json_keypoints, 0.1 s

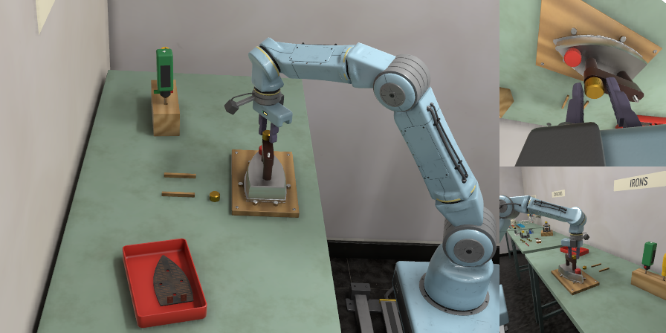R 531 -248 140, -1 0 -100, -58 81 0, 31. Base. Camera 665 1418 1165, -5 -83 -56, -100 2 6
{"arm": {"points": [532.0, -247.6, 260.0, 545.8, -268.8, 139.9, 516.0, -227.3, 140.1]}, "base": [0.0, 0.0, 0.000]}

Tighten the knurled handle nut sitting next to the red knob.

{"arm": {"points": [536.3, -241.6, 260.0, 558.4, -253.9, 139.9, 512.8, -230.9, 140.1]}, "base": [0.0, -0.1, 0.000]}
